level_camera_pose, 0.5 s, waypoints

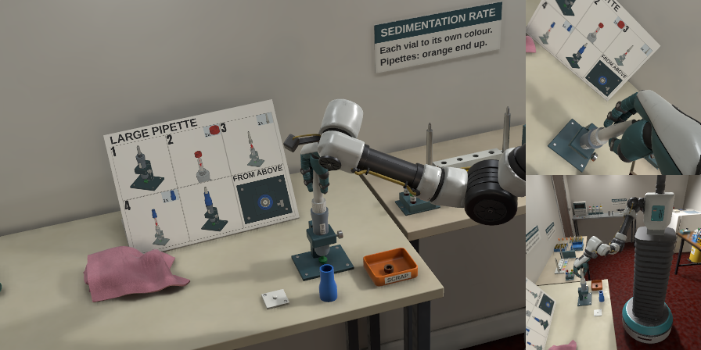R 30 902 1502, 0 100 -1, -38 1 92, 9, tips 5 36 122, 25 58 125, 6 61 125, -10 40 58, -21 40 53. Base. Camera 1910, -5 50 87, 100 10 0
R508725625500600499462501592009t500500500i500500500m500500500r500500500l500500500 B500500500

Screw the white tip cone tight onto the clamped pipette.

R508725626500600499464501593000t509508498i498497499m499494497r499501498l500501499
